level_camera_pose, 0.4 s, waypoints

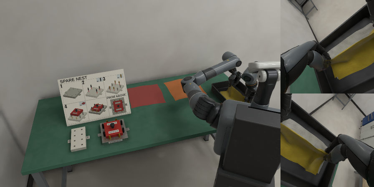R 640 891 1126, -26 96 -6, 94 27 22, 0, tips 14 37 124, 24 50 125, 6 45 64, -14 43 56. L 599 891 1317, -27 96 -6, -93 -28 -22, 0, tips 17 -40 122, 24 -54 123, 6 -45 63, -14 -43 57. Base. Camera 1778, -3 58 82, 100 6 0
R660723531474596494594527522000t500500500i500500500m500500500r500500500 L650723579473596494407472478000t500500500i500500500m500500500r500500500 B500500500

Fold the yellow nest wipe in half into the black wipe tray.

R664728532467594493592533521000t504512497i499490496 L653728580466594492409465478000t501495498i500505499
